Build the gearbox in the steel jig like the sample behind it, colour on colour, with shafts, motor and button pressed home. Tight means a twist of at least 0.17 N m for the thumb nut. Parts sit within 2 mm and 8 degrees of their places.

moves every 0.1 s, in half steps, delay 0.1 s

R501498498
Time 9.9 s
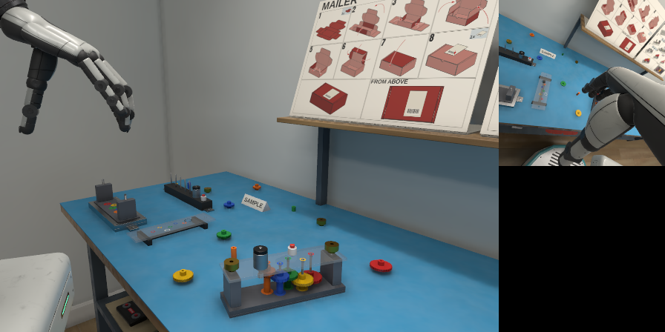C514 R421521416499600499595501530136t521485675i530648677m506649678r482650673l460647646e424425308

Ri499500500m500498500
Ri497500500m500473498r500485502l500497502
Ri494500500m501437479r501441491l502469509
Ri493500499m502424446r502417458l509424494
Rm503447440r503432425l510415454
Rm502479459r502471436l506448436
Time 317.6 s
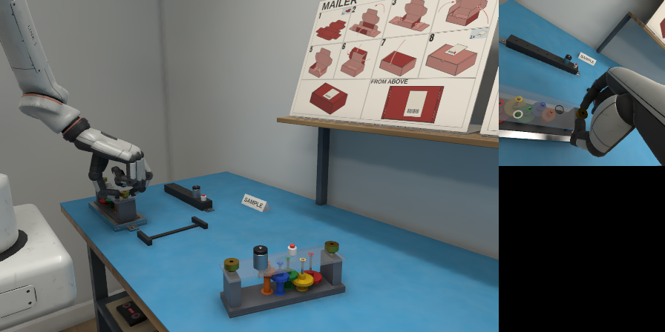C514 R420575469505600502595494532010t524543654i525587657m509562599r486558589l469558580e396430391

Rt489501500i510499500
Rt485505500i514495500
Rt487507500i511493500
Rt495508499i505493499
Rt503509499i498492498
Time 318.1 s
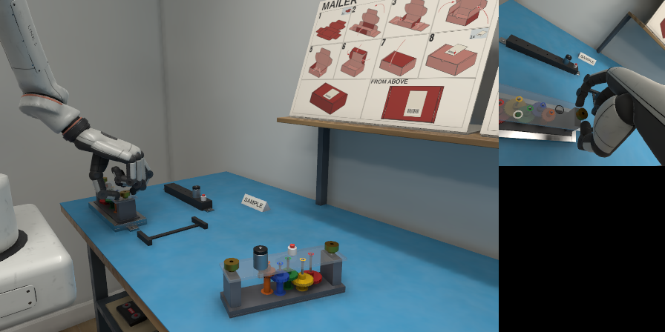C514 R421575469505600502595494532007t509545654i540585657m509562599r486558589l469558580e396430391

Rt507510498i494490497
Rt508507499
Rt507505499i495494497
Rt507504498i495495496
Rt508504497i494495496
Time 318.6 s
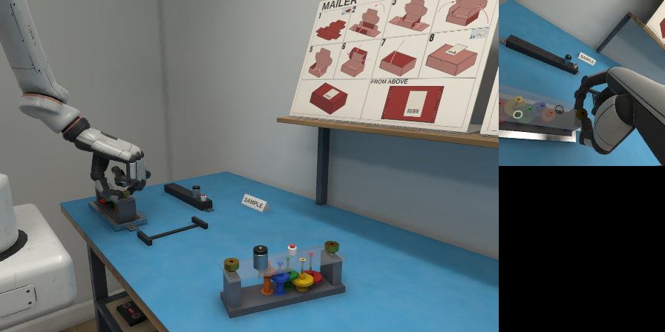C514 R421575469505600502595494532000t511552654i538579657m509562599r486558589l469558580e396430391

Rt510504497i494496496
Rt511504497i494495496
Rt511505497i494495496
Rt510507497i495494496
Rt508508497i496493497
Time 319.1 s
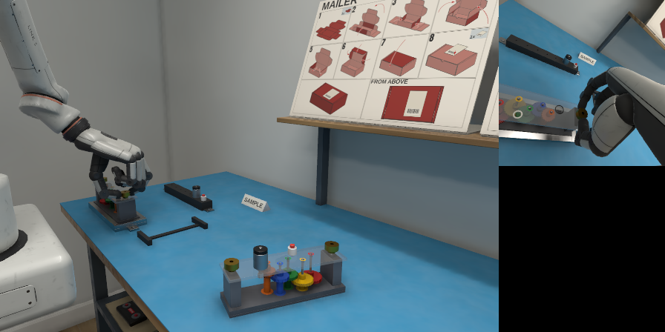C514 R421575469505600502595494532005t518547654i530584657m509562599r486558589l469558580e396430391

Rt504499500i497501500
Rt502497500i499504500
Rt501495500i500505500
Rt498496500i503504500
Rt492499500i508501500
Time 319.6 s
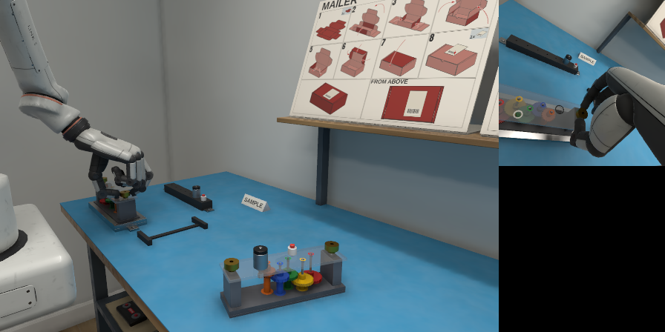C514 R420575469505600502595494532012t524543654i525588657m509562599r486558589l469558580e396430391

Rt486504500i513496500
Rt485507500i513493500
Rt491507499i507493499
Rt499508499i500493498
Rt506510498i495491497
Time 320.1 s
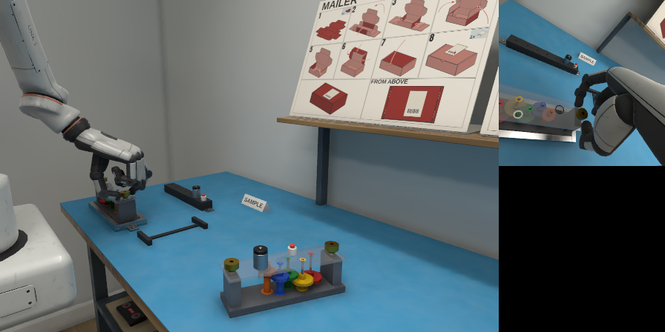C514 R421575469505600502595494532005t507547654i541584657m509562599r486558589l469558580e396430391

Rt508510498i494491497
Rt507505499i495494498
Rt507504498
Rt508504498i495495497
Rt509504497i494495496
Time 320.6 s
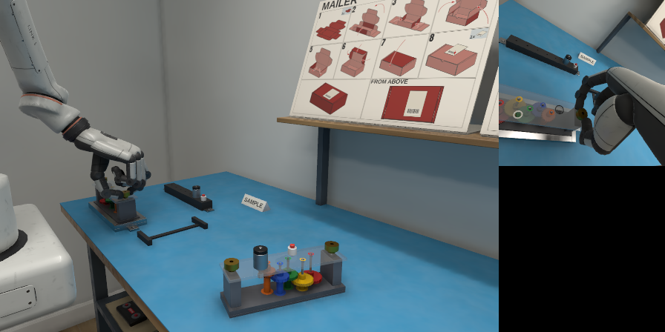C514 R421575469505600502595494532000t511551654i538580656m509562599r486558589l469558580e396430391

Rt511504497i494496496
Rt511505497i494495496
Rt511506497i495494496
Rt509507497i495493497
Rt507508497
